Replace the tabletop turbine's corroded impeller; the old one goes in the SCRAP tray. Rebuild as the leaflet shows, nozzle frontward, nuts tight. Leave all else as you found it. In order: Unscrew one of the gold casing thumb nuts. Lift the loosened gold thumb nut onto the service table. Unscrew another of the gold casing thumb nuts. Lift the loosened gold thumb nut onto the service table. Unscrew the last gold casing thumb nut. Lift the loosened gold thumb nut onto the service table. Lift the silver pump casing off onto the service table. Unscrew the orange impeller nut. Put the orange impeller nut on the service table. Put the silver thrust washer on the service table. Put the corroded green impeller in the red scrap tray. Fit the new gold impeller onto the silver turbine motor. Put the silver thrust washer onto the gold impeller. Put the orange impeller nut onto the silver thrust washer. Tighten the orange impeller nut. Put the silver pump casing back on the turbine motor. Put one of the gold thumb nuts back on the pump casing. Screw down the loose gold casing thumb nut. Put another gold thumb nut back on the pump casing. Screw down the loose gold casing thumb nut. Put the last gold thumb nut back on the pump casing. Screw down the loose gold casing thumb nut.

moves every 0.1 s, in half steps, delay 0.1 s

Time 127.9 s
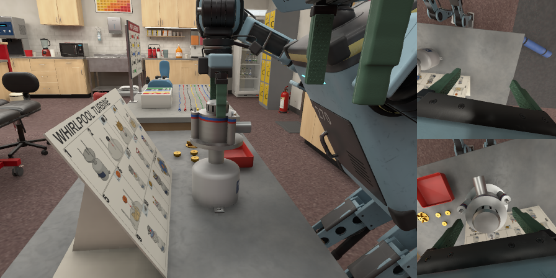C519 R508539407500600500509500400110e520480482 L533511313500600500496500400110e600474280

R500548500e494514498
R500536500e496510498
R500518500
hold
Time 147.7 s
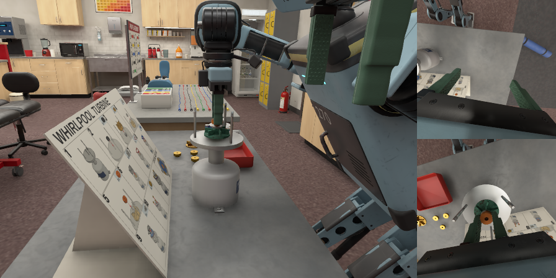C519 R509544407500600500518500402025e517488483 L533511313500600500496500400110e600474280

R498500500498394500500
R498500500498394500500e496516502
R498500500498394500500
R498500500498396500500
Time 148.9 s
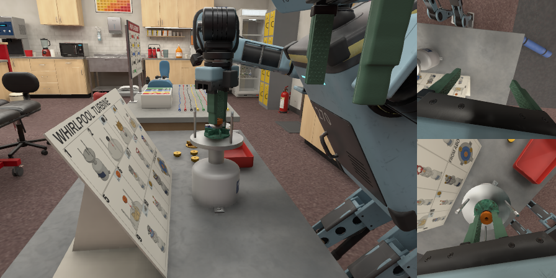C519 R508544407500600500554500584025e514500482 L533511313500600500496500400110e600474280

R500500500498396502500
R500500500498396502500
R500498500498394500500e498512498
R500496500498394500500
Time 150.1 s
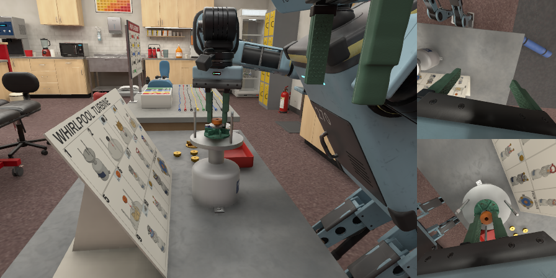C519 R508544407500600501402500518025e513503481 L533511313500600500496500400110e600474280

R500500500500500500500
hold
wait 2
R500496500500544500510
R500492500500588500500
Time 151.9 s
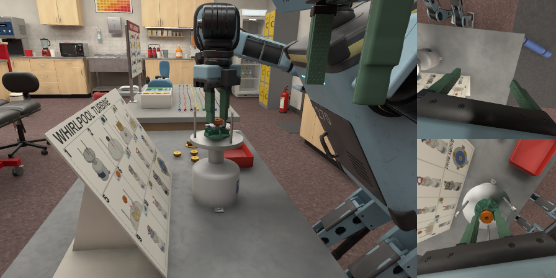C519 R508543407500600500579500561035e515493483 L533511313500600500496500400110e600474280

R500500500500604498500e506478498
R500500500500604500500
R500500500500604500500
R500502500500604498500e508478499
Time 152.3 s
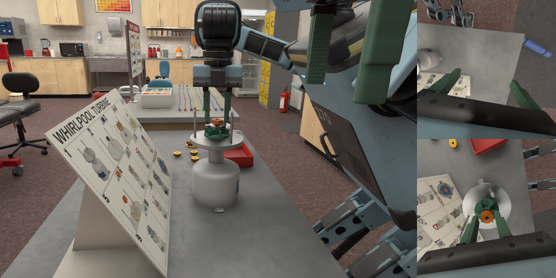C519 R508543407500600500599500486035e517488483 L533511313500600500496500400110e600474280

R500500500500606498500
R500500500500604500500
R500502500502606500500e510474495
R500500500500606500500
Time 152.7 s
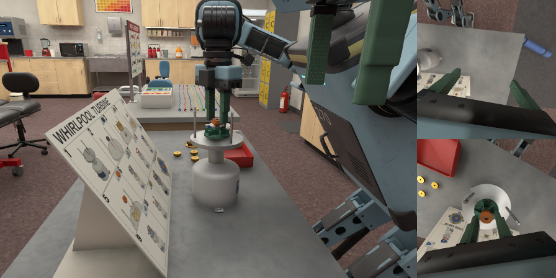C519 R508543407500600500559500419035e519484483 L533511313500600500496500400110e600474280

R500500500500604500500e514468493
R500502500500604498500
R500500500500604500500
R500500500500604500500e516470493
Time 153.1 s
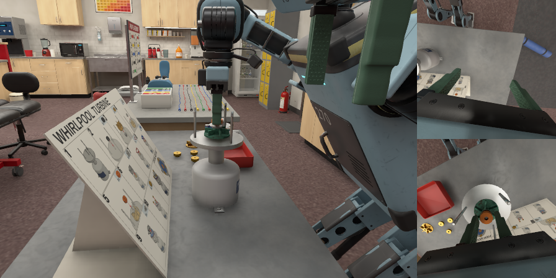C519 R508544407500600500483500401035e521478481 L533511313500600500496500400110e600474280

R500500500500604500500
R498500500500606500500
R498500500500604500500e519468487
R500500500500598500500
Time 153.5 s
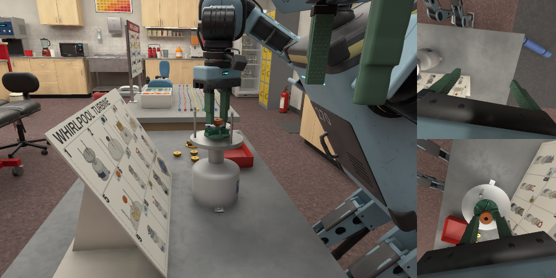C519 R508544407500600500418500443035e525471479 L533511313500600500496500400110e600474280

R500500500500560500500
R500500500500522500500
hold
hold
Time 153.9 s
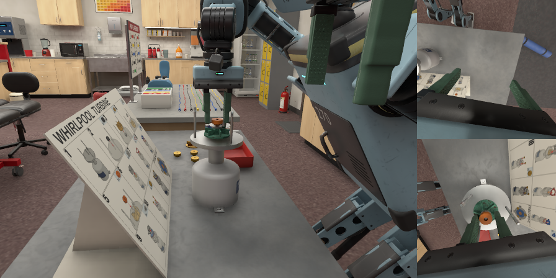C519 R508544407500600500401500487035e528467477 L533511313500600500496500400110e600474280

R500500500500454500481e492512505
R502500500500410500500
R500500500500398500500e481532515
R498500502500396500500
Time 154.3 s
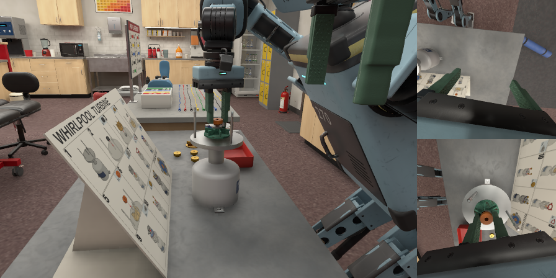C519 R509544407500600500411500455026e526470479 L533511313500600500496500400110e600474280

R496500502498396500500e483530511
R496500500498396500500
R496500500500396502500
R496500500500396502500e488524505
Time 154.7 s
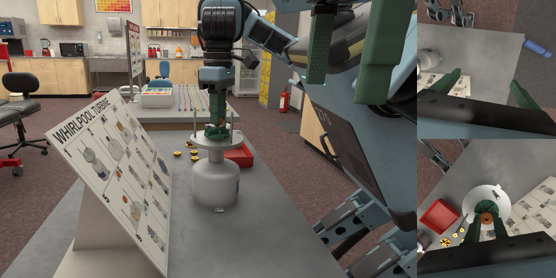C519 R509544407500600500469500405026e522477481 L533510313500600500496500400110e600474280

R496500500498396500500
R496500500498398500500
R496500500498396502500e490526505
R498500500498396502500
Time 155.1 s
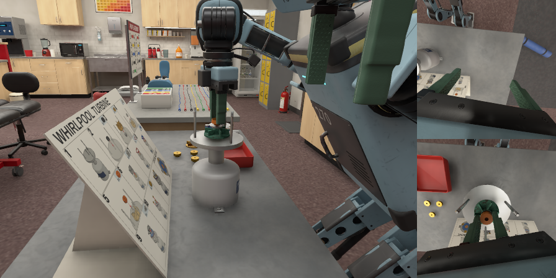C519 R509544407501600501545500411026e519483482 L533511313500600500496500400110e600474280

R498500498498396502500e492522503
R498500498498396500500
R498500498498396500500e492524501
R498500498498396500500
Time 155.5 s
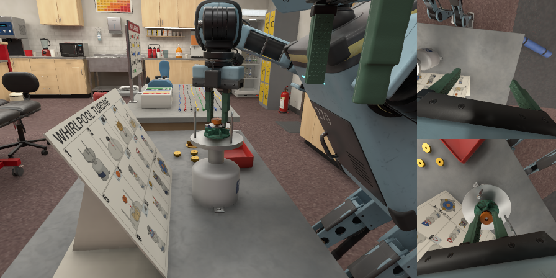C519 R509544407500600500595500470026e517488483 L533510313500600500496500400110e600474280

R498500498498396500500e494520502
R500500498498396500500
R500500498498396500500e496516502
R500500498498396500500
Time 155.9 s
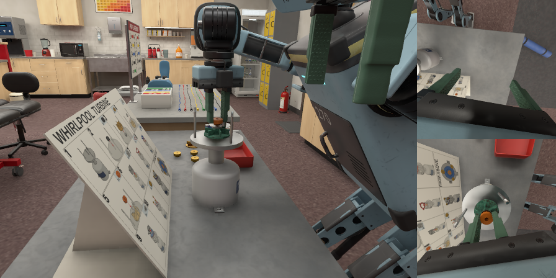C519 R508544407500600500589500546026e516493483 L533511313500600500496500400110e600474280

R500500498498396500500
R500500498500396500500e496514496
R500500498498398500500
R500500500498396502500
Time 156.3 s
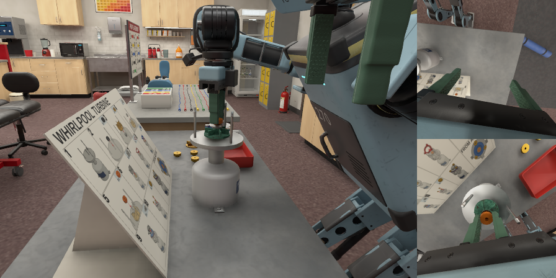C519 R508544407500600500530500595026e515497482 L533510313500600500496500400110e600474280

R500498500498396502500e498512502
R500496500498396500500
R502496500498396500500
R500494500498396500500e498510498
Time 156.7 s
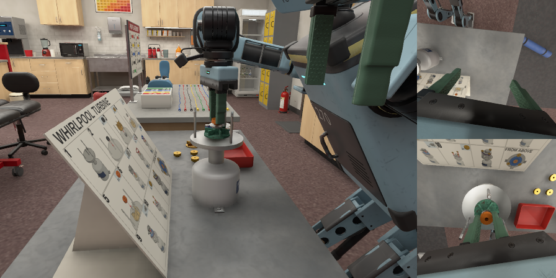C519 R508544407500600500453500588026e514500482 L533511313500600500496500400110e600474280

R500492500498396500500
R500492500498402500500
R500492500498438500500
hold
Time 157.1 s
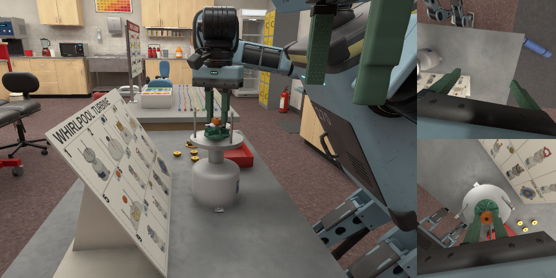C519 R508543407500600500405500531026e513503481 L533511313500600500496500400110e600474280

hold
hold
R500500500500500500500
hold
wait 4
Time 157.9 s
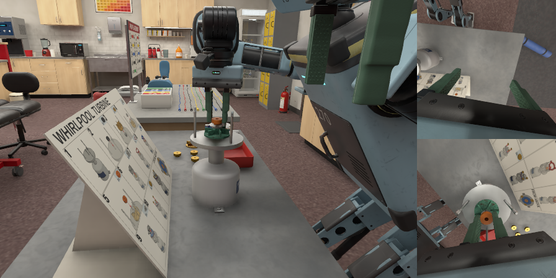C519 R508543407500600500402500522026e513504481 L533511313500600500496500400110e600474280

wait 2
R500496500500544500510
R500492500500588500509
R500492500500604500500e504482504
R500498500500606500500e504480506
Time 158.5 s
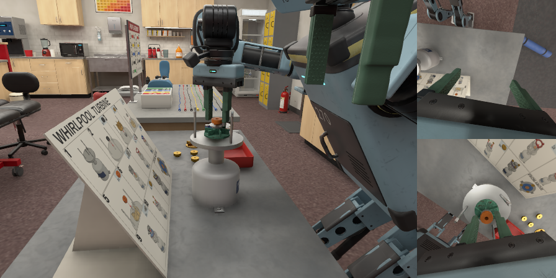C519 R508542406500600500420500560035e513503481 L533511313500600500496500400110e600474280

R500502500500606498500
R500502500500606498500
R500500500502606500500e504482502
R500500500502606500500
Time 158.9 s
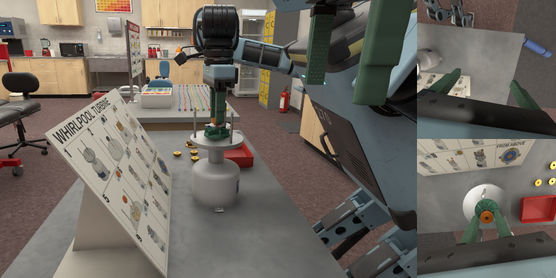C519 R508543407500600500487500599035e514500482 L533511313500600500496500400110e600474280

R500500500500606498500
R500500500500604498500e504484502
R500502500502604500500
R500500500502604500500
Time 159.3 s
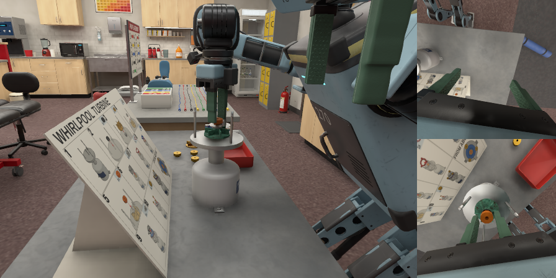C519 R508543407500600500562500578035e515496483 L533511313500600500496500400110e600474280

R500500500500604500500e506480502
R500502500500606500500
R500500502500606500500e506480502
R500500500500606498500
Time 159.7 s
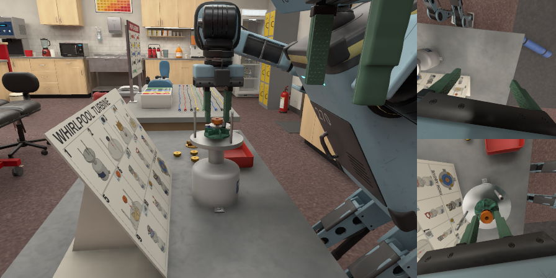C519 R508543407500600500599500510035e516492483 L533511313500600500496500400110e600474280

R500500500500606498500e508476501
R500502500500604500500
R500500500500604500500
R500500500500604498500e508476499
